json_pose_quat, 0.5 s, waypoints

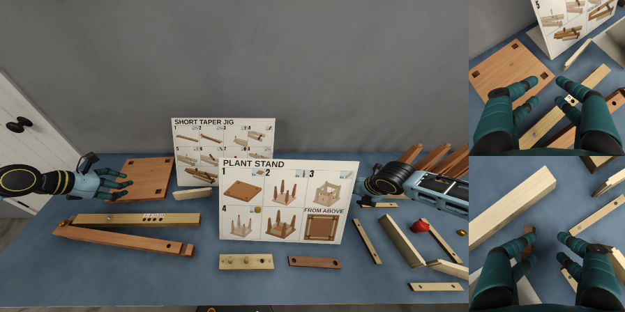R 461 -462 73, 33 -20 -92, -55 -83 -2, 30, tips 19 -23 131, 19 23 131, -19 23 131, -19 -23 131. L 440 368 174, 50 -41 -76, -64 -77 -1, 25, tips 18 21 131, 19 -21 131, -19 -21 131, -19 21 131. Base. Head 0 45. Camera 133 -1 614, 71 0 -71, 0 -100 0
{"right": {"position": [0.461, -0.462, 0.073], "rotation": [0.046, 0.938, -0.285, 0.191], "gripper": 0.030, "thumb": [0.019, -0.023, 0.131], "index": [0.019, 0.023, 0.131], "middle": [-0.019, 0.023, 0.131], "ring": [-0.019, -0.023, 0.131]}, "left": {"position": [0.440, 0.368, 0.174], "rotation": [0.114, 0.883, -0.319, 0.325], "gripper": 0.025, "thumb": [0.018, 0.021, 0.131], "index": [0.019, -0.021, 0.131], "middle": [-0.019, -0.021, 0.131], "ring": [-0.019, 0.021, 0.131]}, "base": [0.000, 0.000, 0.000], "head": [-0.001, 0.787]}

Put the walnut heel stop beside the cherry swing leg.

{"right": {"position": [0.457, -0.419, 0.075], "rotation": [-0.042, 0.946, -0.320, -0.005], "gripper": 0.031, "index": [0.019, 0.024, 0.131], "middle": [-0.019, 0.024, 0.131], "ring": [-0.019, -0.024, 0.131]}, "left": {"position": [0.441, 0.368, 0.174], "gripper": 0.026, "thumb": [0.018, 0.021, 0.132], "index": [0.019, -0.022, 0.131], "middle": [-0.019, -0.022, 0.131]}, "head": [-0.004, 0.785]}
